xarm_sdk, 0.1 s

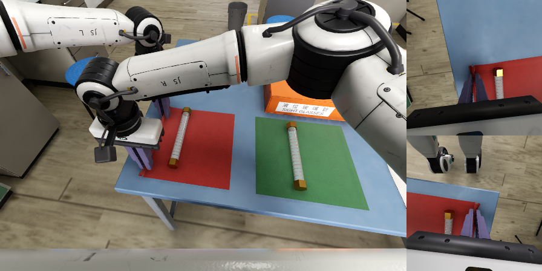R 366 149 13, 0 0 -100, 15 99 0, 8. L 544 122 13, 1 0 -100, -15 -99 0, 8. Base. Head 0 55. Camera 141 0 460, 58 0 -82, 0 -100 0
right.set_servo_cartesian([366.4, 149.1, 13.5, 179.8, 0.0, 171.7])
right.set_gripper_position(51)
left.set_servo_cartesian([543.6, 121.7, 13.4, -179.8, -0.4, -8.4])
left.set_gripper_position(56)
base.move(0.0, 0.0, 0.0)
head.move(0.0, 55.0)

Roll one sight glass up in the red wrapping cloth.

right.set_servo_cartesian([366.5, 148.2, 12.5, 180.1, -0.2, 171.7])
right.set_gripper_position(38)
left.set_servo_cartesian([542.7, 121.7, 10.4, -179.9, 0.1, -8.4])
left.set_gripper_position(49)
base.move(0.0, -0.1, 0.0)
